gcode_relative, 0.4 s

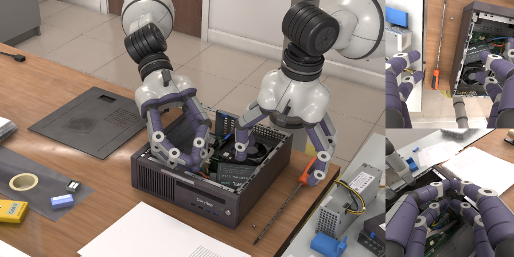R 1025 251 102, 41 75 -52, 83 -55 -14, 0, tips 29 -9 235, 29 10 236, -29 13 236, -29 -13 237. L 912 428 128, -3 -10 -99, 24 -97 9, 146, tips 30 86 235, 29 -86 234, -29 -86 235, -29 86 234. Camera 1924 924 930, -67 -50 -55, -61 79 2

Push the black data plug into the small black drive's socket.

T1 G91 G1 X-1.0 Y-0.6 Z1.0 A1.1 B-0.2 C2.0 S0.0
T2 G91 G1 X0.0 Y-0.1 Z0.0 A0.0 B0.0 C0.0 S145.9
